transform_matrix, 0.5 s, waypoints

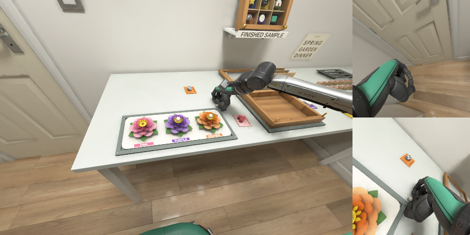R 579 -295 821, 0 -1 -100, 99 12 -1, 12, tips 17 27 106, 18 65 107, 6 43 74, -10 40 66, -21 39 59. L 400 699 972, 1 -1 -100, -86 -51 0, 0, tips 17 -42 106, 19 -54 108, 7 -43 69, -10 -41 61, -21 -40 55. Base. Head -11 30. Camera 211 -17 1163, 68 -16 -72, -18 -98 5
right matrix: -0.121 0.993 -0.004 0.579 0.993 0.121 -0.011 -0.295 -0.010 -0.005 -1.000 0.821; gripper: 0.012; thumb: 0.017 0.027 0.106; index: 0.018 0.065 0.107; middle: 0.006 0.043 0.074; ring: -0.010 0.040 0.066; little: -0.021 0.039 0.059
left matrix: 0.508 -0.861 0.012 0.400 -0.861 -0.508 -0.012 0.699 0.017 -0.004 -1.000 0.972; gripper: 0.000; thumb: 0.017 -0.042 0.106; index: 0.019 -0.054 0.108; middle: 0.007 -0.043 0.069; ring: -0.010 -0.041 0.061; little: -0.021 -0.040 0.055
base: 0.000 0.000 0.000
head: -0.191 0.523

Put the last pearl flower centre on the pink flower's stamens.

right matrix: -0.121 0.993 -0.003 0.580 0.993 0.121 -0.011 -0.296 -0.010 -0.004 -1.000 0.821; gripper: 0.004; thumb: 0.017 0.033 0.106; index: 0.018 0.060 0.108; middle: 0.006 0.044 0.075; ring: -0.010 0.040 0.067; little: -0.021 0.039 0.060
left thumb: 0.018 -0.045 0.105; index: 0.019 -0.053 0.107; middle: 0.006 -0.043 0.069; little: -0.021 -0.040 0.056
